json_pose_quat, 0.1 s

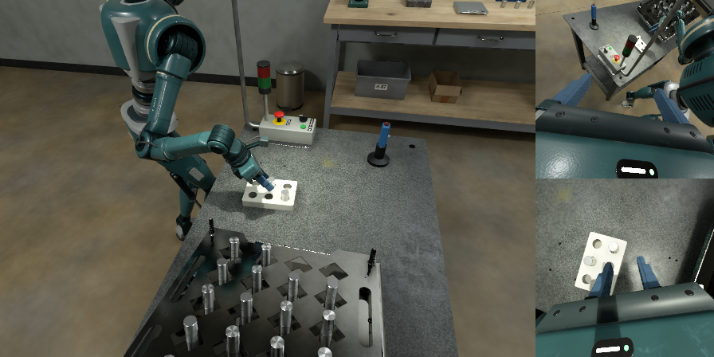R 83 -622 145, 49 -23 -84, -32 -95 7, 42. L 440 71 488, -20 -77 -61, -98 16 12, 110. Base. Camera -307 -1220 827, 40 61 -68, 81 -59 -5
{"right": {"position": [0.083, -0.622, 0.145], "rotation": [0.079, 0.949, -0.146, 0.268], "gripper": 0.042}, "left": {"position": [0.440, 0.071, 0.488], "rotation": [0.368, 0.602, -0.665, 0.243], "gripper": 0.110}, "base": [0.000, 0.000, 0.000]}

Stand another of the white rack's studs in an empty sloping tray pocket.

{"right": {"position": [0.114, -0.577, 0.131], "rotation": [0.038, 0.953, -0.099, 0.283]}}
